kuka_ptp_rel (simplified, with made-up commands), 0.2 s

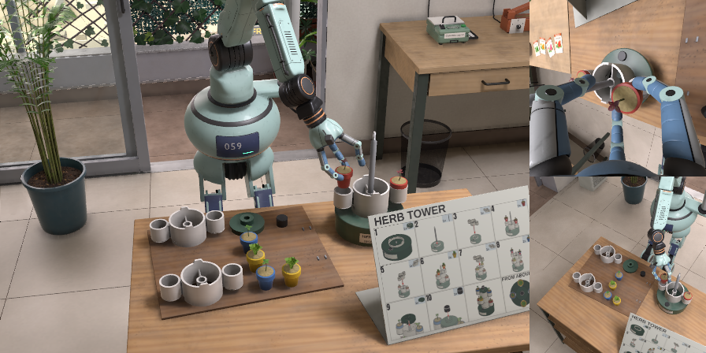R joints -15 26 108 61 25 82, 520 248 213, 30 49 -82, -42 -70 -58, 60, tips 0 -44 147, 30 16 149, -31 17 149. Torso joints 284. Base. Camera 2030 -200 1142, -85 12 -52, 16 99 -2

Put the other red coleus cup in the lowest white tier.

PTP_REL {A1 0.09, A2 1.51, A3 0.10, A4 3.06, A5 -0.67, A6 -3.44}
GRIP(44.6)
